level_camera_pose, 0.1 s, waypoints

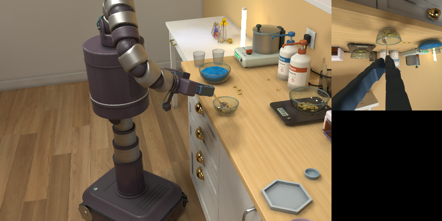R 132 699 1348, 73 46 51, -61 10 79, 3. Camera 831, -3 50 87, 100 5 0
R533675587573546551439510579003

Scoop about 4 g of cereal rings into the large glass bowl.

R528677589582540541462484591000
